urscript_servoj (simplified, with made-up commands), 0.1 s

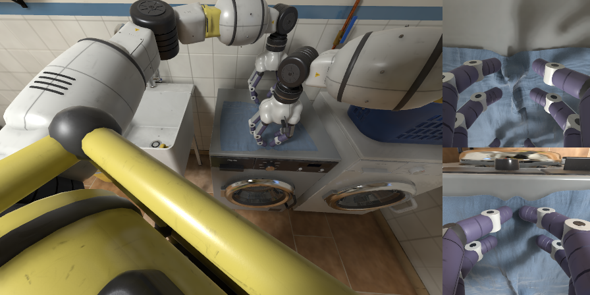R joints 108 3 -105 88 -76 74 140, 652 118 877, 9 5 -99, -53 85 -1, 10, tips 29 -18 234, 29 17 234, -29 49 234, -29 -49 234. L joints 105 22 -105 61 -74 88 -21, 891 255 924, 0 0 -100, 52 -85 0, 52, tips 29 39 234, 29 -38 234, -29 -38 234, -29 39 235. Torso joints 537. Camera 134 42 1396, 52 34 -78, 55 -84 0
right: servoj([1.8902, 0.0530, -1.8361, 1.5335, -1.3197, 1.2870, 2.4380])
right: rq_move(242)
right: set_thumb([0.029, -0.018, 0.234])
right: set_index([0.029, 0.017, 0.234])
right: set_middle([-0.029, 0.049, 0.234])
right: set_ring([-0.029, -0.049, 0.234])
left: servoj([1.8260, 0.3819, -1.8393, 1.0677, -1.2831, 1.5314, -0.3699])
left: rq_move(190)
left: set_thumb([0.029, 0.039, 0.234])
left: set_index([0.029, -0.038, 0.234])
left: set_middle([-0.029, -0.038, 0.234])
left: set_ring([-0.029, 0.039, 0.235])
set_torso([0.537])

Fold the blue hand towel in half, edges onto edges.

right: servoj([1.8884, 0.0543, -1.8389, 1.5381, -1.3256, 1.2804, 2.4422])
right: rq_move(241)
right: set_thumb([0.029, -0.019, 0.235])
right: set_index([0.029, 0.018, 0.235])
left: servoj([1.8234, 0.4035, -1.8429, 1.1098, -1.2890, 1.5177, -0.3423])
left: rq_move(170)
left: set_thumb([0.029, 0.047, 0.234])
left: set_index([0.029, -0.046, 0.234])
left: set_middle([-0.029, -0.046, 0.234])
left: set_ring([-0.029, 0.047, 0.235])
